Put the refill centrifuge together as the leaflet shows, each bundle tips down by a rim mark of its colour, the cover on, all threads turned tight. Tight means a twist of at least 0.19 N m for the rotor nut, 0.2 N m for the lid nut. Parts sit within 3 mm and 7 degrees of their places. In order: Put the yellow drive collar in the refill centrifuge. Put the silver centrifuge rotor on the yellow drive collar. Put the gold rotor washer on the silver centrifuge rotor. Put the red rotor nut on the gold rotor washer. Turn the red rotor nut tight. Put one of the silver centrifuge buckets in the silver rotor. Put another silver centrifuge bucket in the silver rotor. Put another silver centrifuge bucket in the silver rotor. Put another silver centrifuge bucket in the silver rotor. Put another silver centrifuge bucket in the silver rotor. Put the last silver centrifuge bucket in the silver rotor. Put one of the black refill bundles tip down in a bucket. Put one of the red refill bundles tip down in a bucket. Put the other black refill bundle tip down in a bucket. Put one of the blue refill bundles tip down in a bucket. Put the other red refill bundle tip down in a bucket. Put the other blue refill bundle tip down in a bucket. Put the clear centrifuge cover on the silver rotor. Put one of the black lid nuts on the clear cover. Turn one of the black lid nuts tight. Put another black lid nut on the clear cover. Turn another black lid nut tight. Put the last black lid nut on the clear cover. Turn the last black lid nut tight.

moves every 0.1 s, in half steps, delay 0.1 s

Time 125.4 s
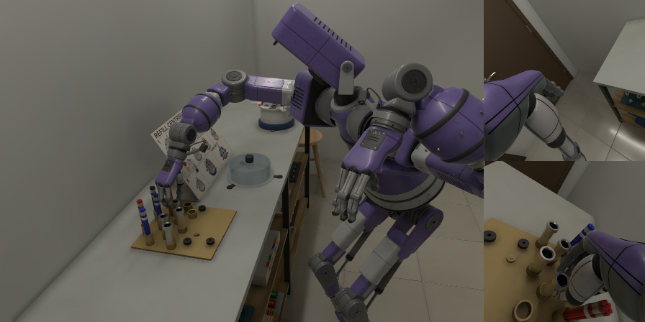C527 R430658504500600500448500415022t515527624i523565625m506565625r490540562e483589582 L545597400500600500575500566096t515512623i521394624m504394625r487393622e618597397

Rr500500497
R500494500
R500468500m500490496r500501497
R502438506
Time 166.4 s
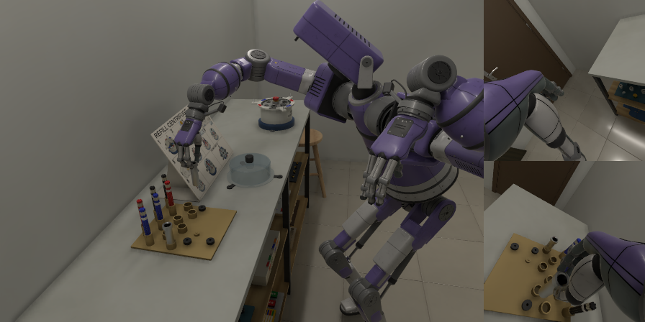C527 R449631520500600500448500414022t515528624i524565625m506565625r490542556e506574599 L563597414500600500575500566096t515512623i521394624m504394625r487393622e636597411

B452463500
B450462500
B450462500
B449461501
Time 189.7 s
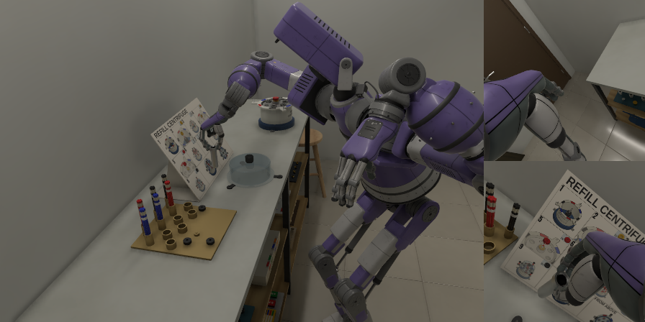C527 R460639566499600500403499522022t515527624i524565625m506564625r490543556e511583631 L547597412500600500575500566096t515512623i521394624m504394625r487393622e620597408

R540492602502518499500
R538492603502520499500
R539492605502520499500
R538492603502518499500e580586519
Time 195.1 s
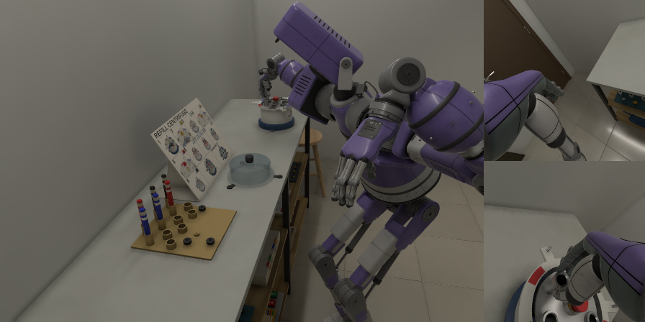C527 R517643716501600502462499593022t515527624i524565625m506564625r490543556e576623645 L547597412500600500575500566096t515512623i521394624m504394625r487393622e620597408

R500540500
R502524499
hold
hold
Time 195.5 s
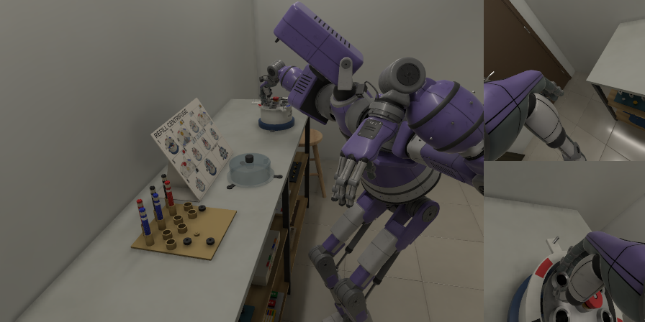C527 R517650716501600502462499593022t515527624i524565625m506564625r490543556e577626644 L547597412500600500575500566096t515512623i521394624m504394625r487393622e620597408

Rt503523493i499489497m499488495
Rt502517495i499492498m499491496
Rt501506499i499497500m500497499
Rt500499500i499500500m501501500
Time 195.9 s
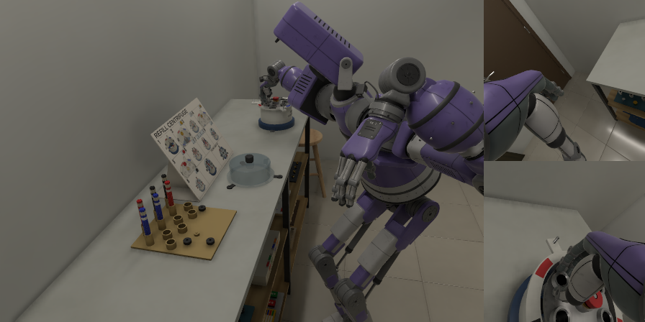C527 R517650716501600502462499593022t515527624i524565625m506564625r490543556e577626644 L547597412500600500575500566096t515512623i521394624m504394625r487393622e620597408

Rt500499500i500501500m501501500
Rt500499500i500502500m500502500
Rt500498500i500502500m500502500
Rt500496500i500504500m500504500
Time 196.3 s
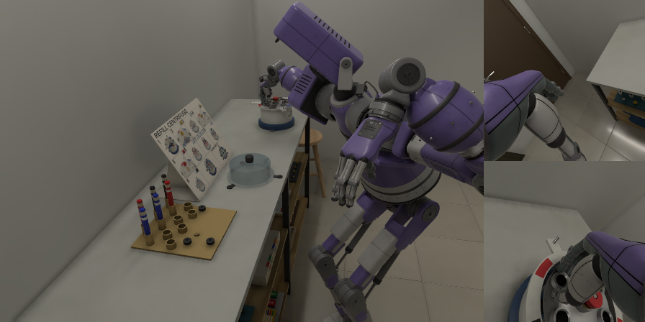C527 R517650716501600502462499593027t515525624i524567626m506567626r490543556e577626644 L547597412500600500575500566096t515512623i521394624m504394625r487393622e620597408

Rt500497500
Rt500499500m500503500r500498504
Rt500501500r500497506
R499496498r500497507
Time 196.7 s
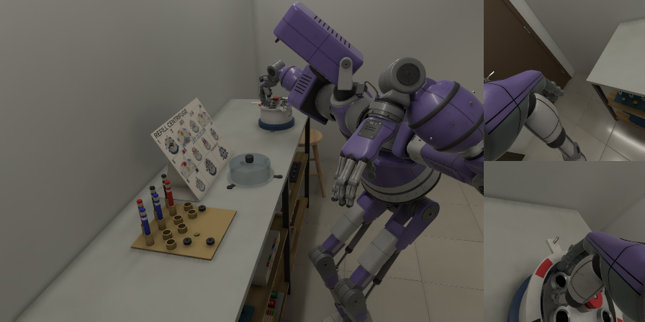C527 R517650716501600502462499593034t515522624i524571626m507570626r490542558e577626644 L547597412500600500575500566096t515512623i521394624m504394625r487393622e620597408

R494472489502496499500r500499506
R485450476502494499500
R473448448500488500500
R459462422498484501500r500500501
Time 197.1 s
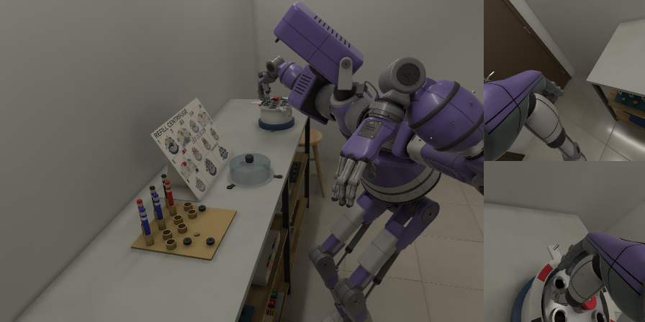C527 R515643712501600503459498591033t515523624i524571626m507571626r490540565e577625645 L547597412500600500575500566096t515512623i521394624m504394625r487393622e620597408

R452472407499480498500
R450478404499480498500
R450480404497480500500e494498502
R451482406497478500500e491494505
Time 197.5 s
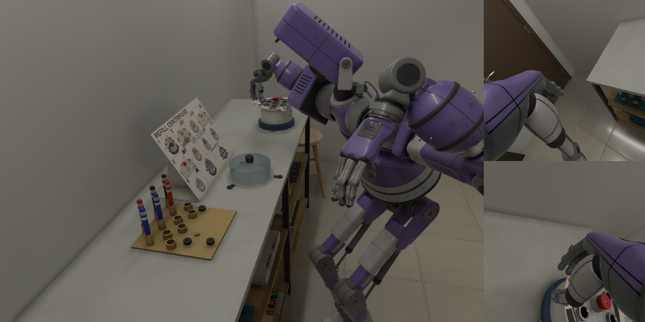C527 R504636692501600503446498584033t515523624i524571626m507571626r490540566e577626644 L547597412500600500575500566096t515512623i521394624m504394625r487393622e620597408

R449480402497478500500
R451480406497480500500
R448480405497480500500
R448480405498480501500
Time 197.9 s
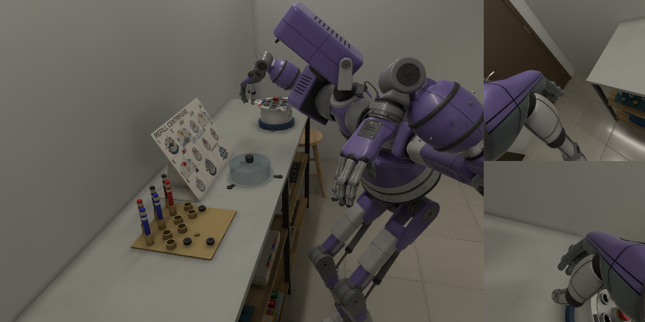C527 R493632671501600502433499575033t515523624i524571626m507571626r490540566e573624645 L547597412500600500575500566096t515512623i521394624m504394625r487393622e619597408

R451480406498480501500
R451480406499478498500
R450480404499478498500
R450480407497480500500e448466509
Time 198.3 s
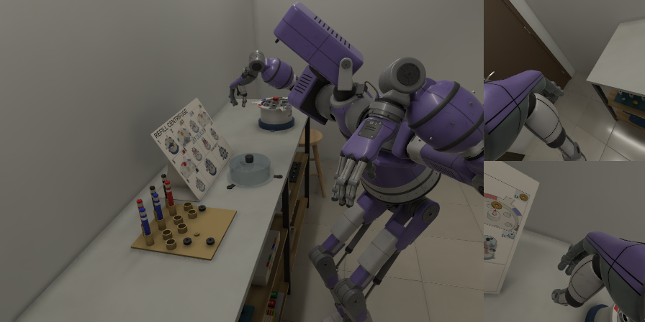C527 R482627650501600502422499563033t515523624i524571626m507571626r490540566e564621648 L547597412500600500575500566096t515512623i521394624m504394625r487393622e619597408

R450480404498480501500e447460507
R450480404498480501500
R450480404497478500500
R448480405499478498500
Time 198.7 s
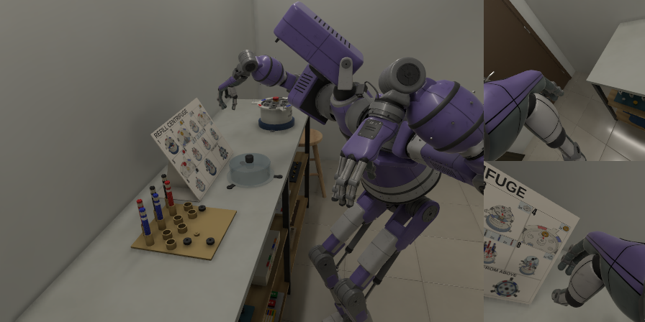C527 R471623629500600502414499551033t515523624i524571626m507571626r490540566e551613649 L547597412500600500575500566096t515512623i521394624m504394625r487393622e620597408

R448480405500480500500
R451478406498480501500
R451478406498480501500
R450480404498480501500
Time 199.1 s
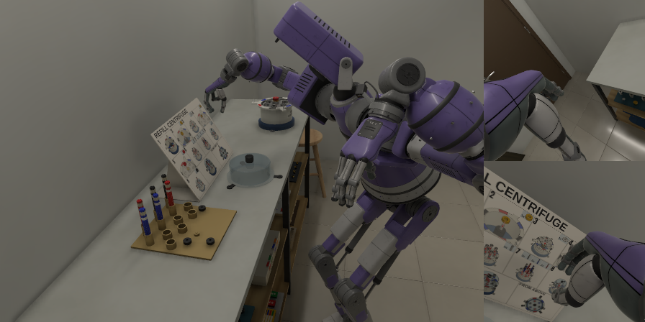C527 R460618608501600502407500536033t515523624i524571626m507571626r490540566e535601647 L547597412500600500575500566096t515512623i521394624m504394625r487393622e620597408

R450480407498480501500
R450480404498478501500
R451480406498478501500e436454454
R450480404498478501500e434458445
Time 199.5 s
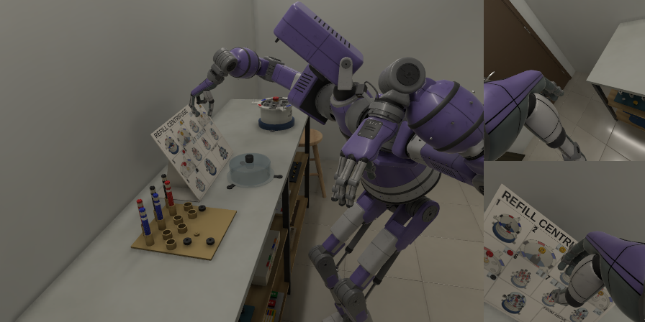C527 R449614587500600501402500521033t515523624i524571626m507571626r490540566e520589639 L547597412500600500575500566096t515512623i521394624m504394625r487393622e620597408

R451480408498480501500e440462443
R450480407498480501500e443468440
R450482404498480501500
R449482402498480501500
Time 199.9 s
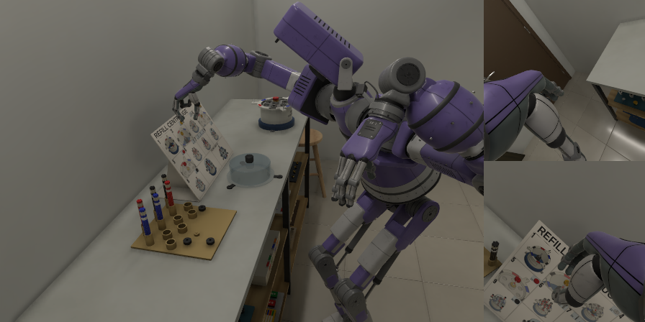C527 R438610566501600501400500506033t515523624i524571626m507571626r490540566e507580626 L547597412500600500575500566096t515512623i521394624m504394625r487393622e620597408

R451486406498480501500
R451494408498478501500
R451514411498480501500
R454540416500482503500
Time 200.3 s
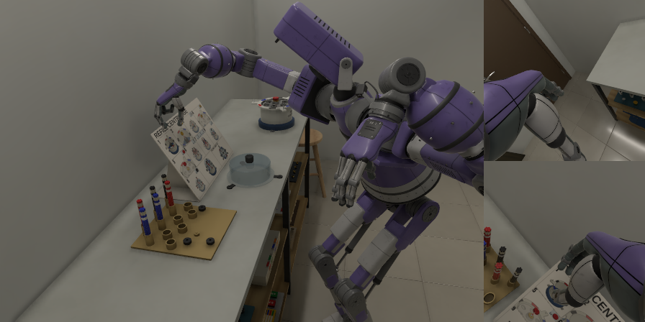C527 R427608545501600500401501490033t515523624i524571626m507571626r490540566e496574610 L547597412500600500575500566096t515512623i521394624m504394625r487393622e620597408

R465570435500486503500e468528451
R475590453498490501500e473546470
R479598468498492501500
R484594474498494501500
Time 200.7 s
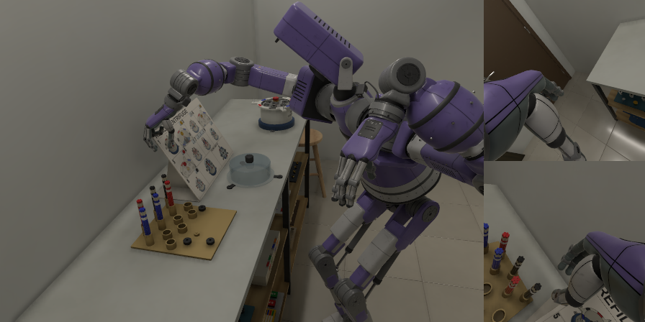C527 R420624531501600500402501480033t515523624i524571626m507571626r490540566e489579598 L547597412500600500575500566096t515512623i521394624m504394625r487393622e620597408

R491580486
R498560494
R500530500
hold
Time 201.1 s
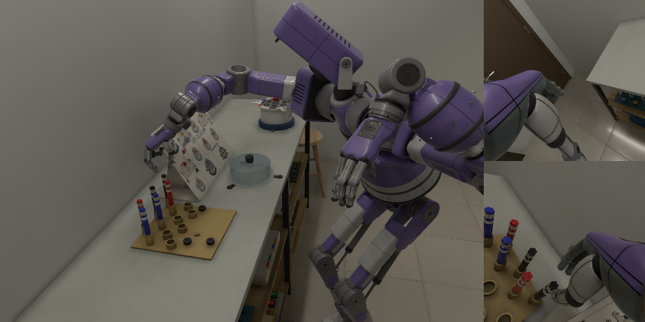C527 R418639528500600500402500478033t515523624i524571626m507571626r490540566e486586595 L547597412500600500575500566096t515512623i521394624m504394625r487393622e620596408

hold
R500500500
R500502500500498500500t500503500i500496500m500496500
R497514500t500504499i499496499m500497499
R494524499t500511498i499493498m500494498r500501498
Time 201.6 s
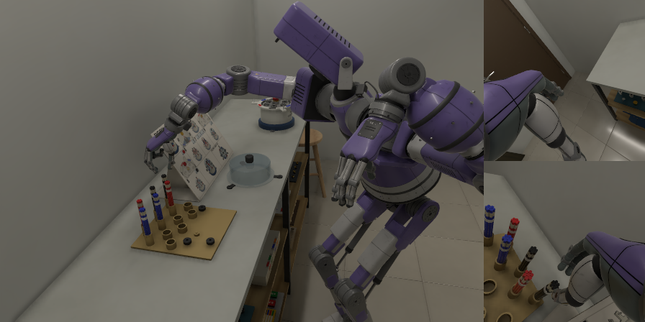C527 R418640528500600500403500478030t515524624i524569626m507569626r490540566e486587596 L547597412500600500575500566096t515512623i521394624m504394625r487393622e620596408

R497530500501500502500t500501500i500498500m500499500r500501500
R498530501t500505499i500497499m500497499r500500499
R500526500t500496501i500502501m500502501r500500501
R500524500
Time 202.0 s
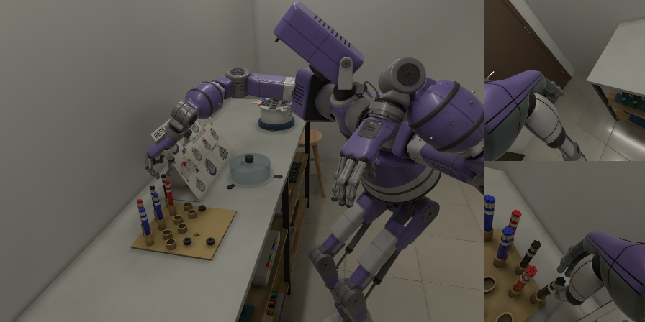C527 R417646528500600500403500478020t515530623i524564625m506565624r490540565e486589595 L547597412500600500575500566096t515512623i521394624m504394625r487393622e620596408

R500514500i500503501m500502501r500500501
hold
hold
Rt500503500i500496500m500497500
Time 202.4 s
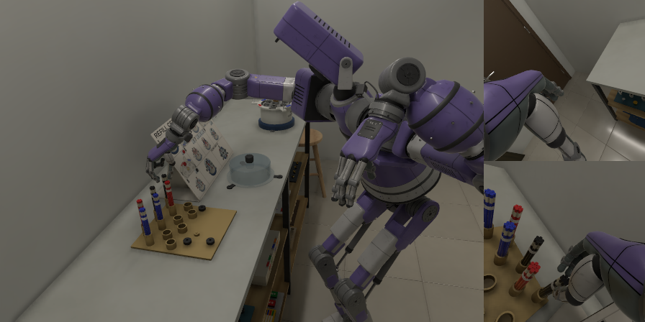C527 R418649528500600500403500477026t515527624i523567626m507568625r490540566e486590595 L547597412500600500575500566096t515512623i521394624m504394625r487393622e620596408

Rt500505500i500494500m500495500
Ri500494500m500495500
Rt500504500i500494500m500495500
Rt500503500i500494500m500495500
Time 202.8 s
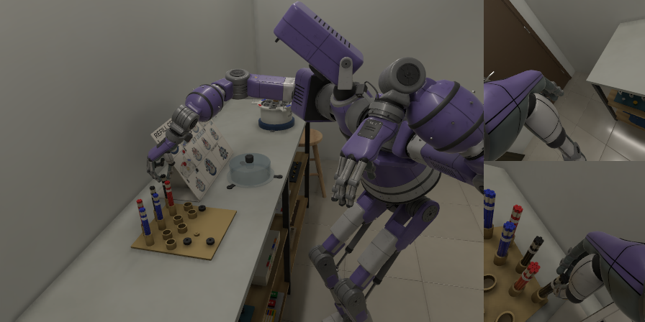C527 R417649528500600500403500478016t515531624i524561626m507563625r490540566e486590595 L547597412500600500575500566096t515512623i521394624m504394625r487393622e620596408

Rt500504500i500494500m500495500
Rt500499500i500499499m500494500
Rt500505499i499497499m500498499
Rt501513496i499494497m499496497r500500498
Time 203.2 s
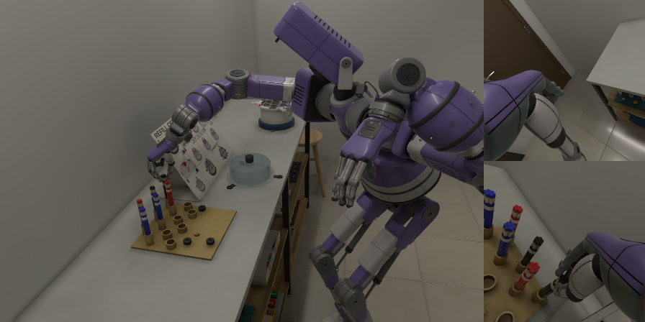C527 R418648528499600500403500478013t515530625i524558626m507558626r490540566e486590595 L547597412500600500575500566096t515512623i521394624m504394625r487393622e620596408

Rt501515495r500500497
Rt501513496i499494498
Rt502512496i499493498m500494497r500500497
Ri498493498m500493497r500500497
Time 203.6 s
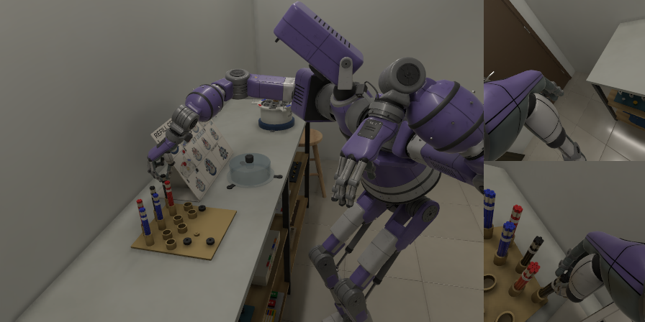C527 R417649528499600500403500478010t515533624i524557625m506559625r490540563e486590595 L547597412500600500575500566096t515512623i521394624m504394625r487393622e620596408

Rt502512497
Rt502513496r500500497
R500494500t502514496i499493497
R500466500r500501497
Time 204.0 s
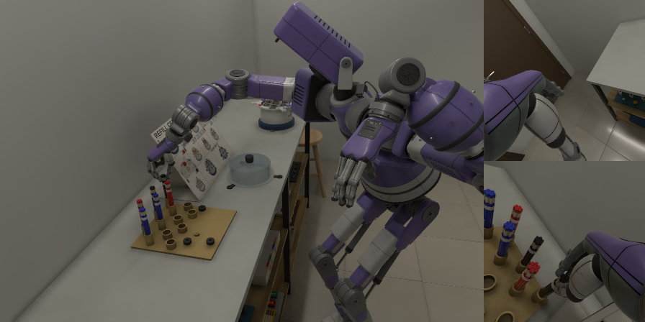C527 R418649528500600500403500478010t515533624i524557625m506559625r490541559e486590595 L547597412500600500575500566096t515512623i521394624m504394625r487393622e620596408

R500434500e503478500
R500412503t502515495i498492498m500493497e506468501
R501406507r500501499e507466502
R501436504500502500500e504476499
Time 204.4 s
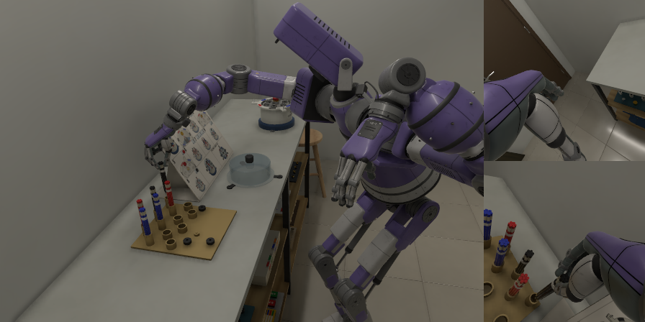C527 R417633529499600500403499478009t515533624i524557626m506559625r490542557e486586595 L547597412500600500575500566096t515512623i521394624m504394625r487393622e619597408

R501482502t502516495m499492497r500501499
Rt502517495i498491497
Ri498491496
R501492502m500492496
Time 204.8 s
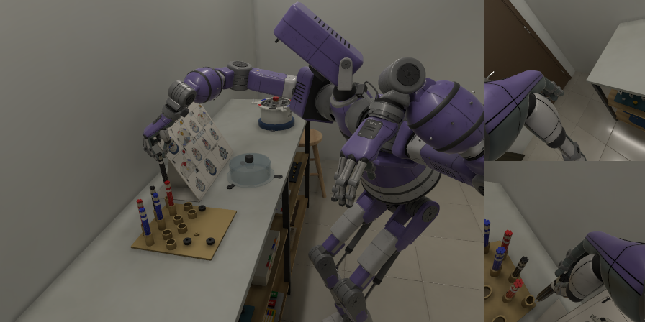C527 R418628529500600500402500478009t515533624i524556626m506559625r490543556e487583595 L547597412500600500575500566096t515512623i521394624m504394625r487393622e620597408

R502454509500502500500
R502414519500504500500
R505394525500504500500
R506394526500504500500
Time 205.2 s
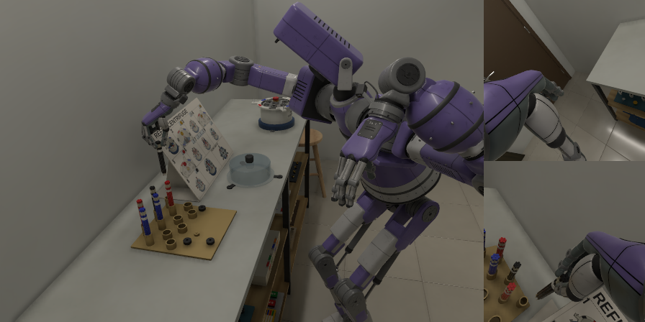C527 R418615532499600500402499480009t515533624i524556625m506558625r490543556e488578596 L547597412500600500575500566096t515512623i521394624m504394625r487393622e620597408

R505394525500506500500e512460493
R504394527502508499500e514460489
R508404538502508499500e515460493
R511410551500510500500e518466506
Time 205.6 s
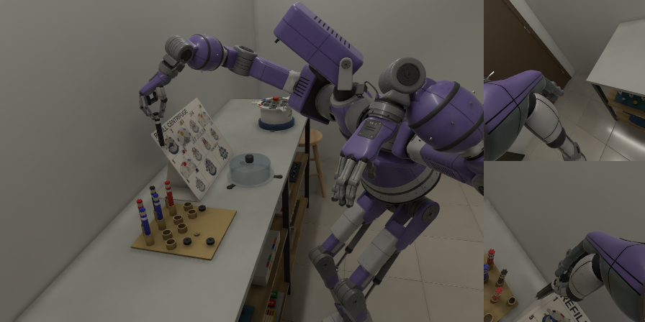C527 R419592538500600500401500485009t515533624i524556625m506558625r490543556e492569595 L547597412500600500575500566096t515512623i521394624m504394625r487393622e620597408

R514436574500516500500
R519464593500520500500
R522482606500522500500
R522494606500524500500
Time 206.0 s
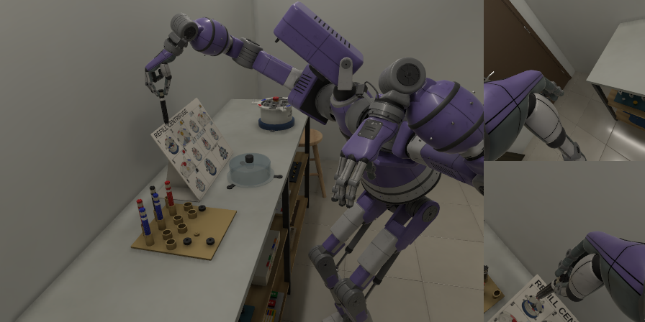C527 R423580555499600500400499497009t515533624i524556625m506558625r490543556e497564601 L547597412500600500575500566096t515512623i521394624m504394625r487393622e620597408

R523498608502524499500t503517494
R526500605502522499500e530520558
R528500604500522500500
R528500604500524500500
